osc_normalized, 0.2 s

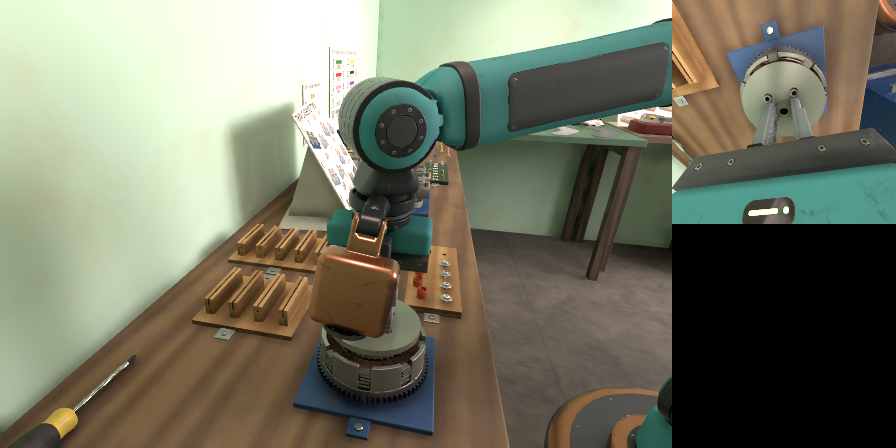R 627 353 87, 0 0 -100, -99 -13 0, 20. Camera 532 744 371, 32 -86 -39, -93 -36 1

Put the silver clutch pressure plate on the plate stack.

[0.002, 0.001, -0.064, 0.000, 0.000, 0.000, 0.99]
